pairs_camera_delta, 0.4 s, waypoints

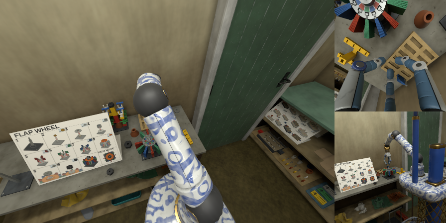R -69 34 816, -1 75 66, -45 -59 67, 26, tips 0 -21 147, 18 10 147, -18 10 147. Base. Camera 748, 0 -70 -72

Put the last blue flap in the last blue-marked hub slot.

position x=+27 y=-49 z=+72 rotation rx=+6.9 ry=+31.3 rz=+34.5 grip=+1 thumb thumb_x=+0 thumb_y=+1 thumb_z=+0 index index_x=+0 index_y=+0 index_z=+0 middle middle_x=+0 middle_y=+0 middle_z=+0
